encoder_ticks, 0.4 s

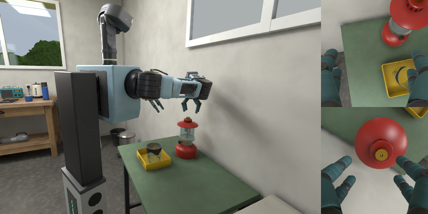R joints 84 19 -75 66 -103 97 123, 586 -109 335, 5 -1 -100, -19 98 -2, 69, tips 19 -43 132, 19 42 132, -19 42 131, -19 -42 132. L joints 68 54 -71 124 -118 70 -55, 491 109 330, 45 -31 -84, -56 -83 0, 112, tips 18 66 131, 19 -66 131, -19 -67 131, -19 66 131. Torso joints 811. Base. Camera -348 -670 600, 72 65 -23, 67 -74 2
2998,2269,1190,2794,875,3148,3449,69,19,-43,132,19,42,132,-19,42,131,-19,-42,132,2826,2662,1238,3453,704,2844,1419,112,18,66,131,19,-66,131,-19,-67,131,-19,66,131,811,0,0,2048

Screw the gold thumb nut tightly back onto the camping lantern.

3014,2551,1231,3186,843,3160,3538,112,19,-66,131,19,66,131,-19,66,131,-19,-66,131,2826,2662,1238,3453,704,2844,1418,112,18,66,131,19,-66,131,-19,-66,131,-19,66,131,811,0,0,2048
